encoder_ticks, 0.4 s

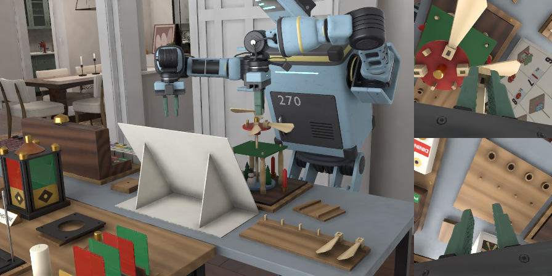R joints 114 80 -78 120 96 -101 3, 390 -400 233, 0 0 -100, -61 79 0, 26. L joints 142 16 -103 97 117 -84 2, 447 29 289, 0 2 -100, 96 28 0, 14. Torso joints 438. Base. Camera 1658 789 551, -76 -61 -24, -62 78 -4
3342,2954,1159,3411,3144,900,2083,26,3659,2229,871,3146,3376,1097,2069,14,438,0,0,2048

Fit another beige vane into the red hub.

3345,2953,1161,3412,3146,897,2084,26,3650,2108,919,3147,3377,1121,2027,0,436,0,0,2048
